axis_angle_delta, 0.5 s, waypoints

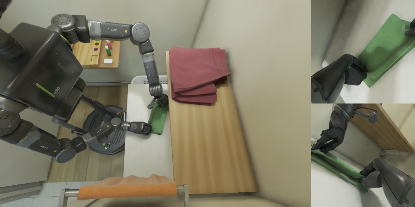R 469 19 25, 72 18 -67, 67 8 74, 0, tips 16 39 126, 23 51 126, 4 49 126, -13 47 122, -28 49 109. L 476 204 29, -35 17 -92, -93 7 37, 0, tips 15 -45 123, 24 -58 126, 5 -46 121, -10 -43 56, -22 -42 51. Base. Camera 551 -192 987, -10 38 -92, 95 31 3

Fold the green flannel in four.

right position: 0.0 0.0 0.0; thumb: 0.3 3.3 -1.6; index: -0.4 -1.8 -0.8; middle: 0.1 -1.0 -0.6; little: 0.0 0.0 0.0
left position: -0.2 0.2 1.3; thumb: 0.4 -1.9 -1.0; index: -0.3 1.5 -0.6; middle: 0.0 0.2 -0.1; ring: 0.0 0.0 0.0; little: 0.0 0.0 0.0
base: 0.0 0.0 0.0
